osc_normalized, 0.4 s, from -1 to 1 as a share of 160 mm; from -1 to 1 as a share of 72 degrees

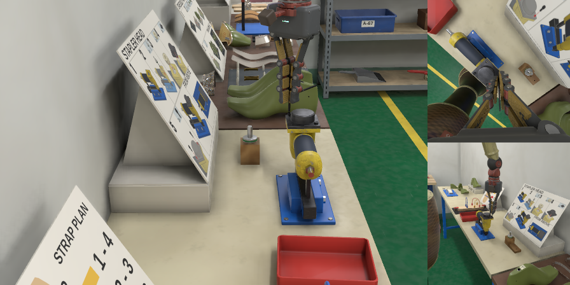R 517 63 996, 1 0 -100, 77 -63 1, 3. Base. Camera 583 1171 1355, 8 -92 -39, -100 -7 -3

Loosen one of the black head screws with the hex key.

[-0.003, 0.004, -0.026, 0.002, -0.001, -0.004, 1.00, 0.000, 0.000, 0.000]
